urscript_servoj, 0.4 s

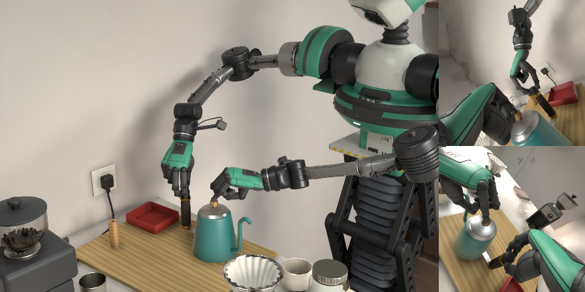R joints 38 80 -53 105 85 -42 -10, 455 -333 161, 0 0 -100, 86 52 0, 17, tips 15 32 124, 24 65 126, 6 62 124, -10 41 57, -21 40 52. L joints 75 9 -112 94 -24 -42 110, 440 -219 172, 44 -48 -76, -51 56 -65, 0, tips 21 -44 80, 17 -50 125, 6 -44 75, -10 -40 66, -22 -39 60. Torso joints 459. Base. Camera 1292 697 811, -64 -68 -37, -72 69 -1
servoj([0.6635, 1.3895, -0.9168, 1.8388, 1.4830, -0.7401, -0.1828]) # right
rq_move(210) # right
set_thumb([0.015, 0.032, 0.124]) # right
set_index([0.024, 0.065, 0.126]) # right
set_middle([0.006, 0.062, 0.124]) # right
set_ring([-0.010, 0.041, 0.057]) # right
set_little([-0.021, 0.040, 0.052]) # right
servoj([1.3051, 0.1653, -1.9553, 1.6372, -0.4194, -0.7397, 1.9134]) # left
rq_move(255) # left
set_thumb([0.021, -0.044, 0.080]) # left
set_index([0.017, -0.050, 0.125]) # left
set_middle([0.006, -0.044, 0.075]) # left
set_ring([-0.010, -0.040, 0.066]) # left
set_little([-0.022, -0.039, 0.060]) # left
set_torso([0.459])
set_base([0.000, 0.000, 0.0000])

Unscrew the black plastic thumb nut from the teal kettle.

servoj([0.8001, 1.1516, -0.8940, 1.4568, 1.8914, -1.2311, -1.2219]) # right
rq_move(249) # right
set_thumb([0.016, 0.040, 0.122]) # right
set_index([0.023, 0.057, 0.124]) # right
set_middle([0.006, 0.061, 0.124]) # right
set_ring([-0.011, 0.042, 0.056]) # right
set_little([-0.021, 0.041, 0.052]) # right
servoj([1.2962, 0.1587, -1.9608, 1.6177, -0.4217, -0.7300, 1.9172]) # left
set_thumb([0.021, -0.045, 0.080]) # left
set_index([0.017, -0.049, 0.124]) # left
set_middle([0.006, -0.043, 0.075]) # left
set_ring([-0.010, -0.040, 0.067]) # left
set_little([-0.022, -0.039, 0.059]) # left
set_base([0.000, 0.000, -0.0001])
